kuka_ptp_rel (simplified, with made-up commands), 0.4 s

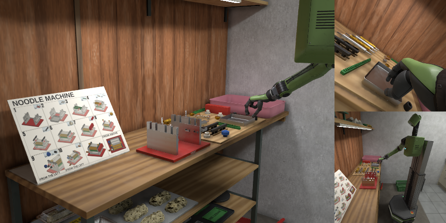R joints -30 60 77 3 66, 383 -559 68, 32 -5 -95, 93 -19 32, 18, tips 15 30 124, 24 63 126, 6 63 125, -10 40 66. Torso joints 814. Base. Camera 24 1201 469, 43 -88 -22, -90 -44 0

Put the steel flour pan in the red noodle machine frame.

PTP_REL {A1 5.30, A2 -6.89, A3 -6.49, A4 3.80, A5 -7.76}
GRIP(17.6)
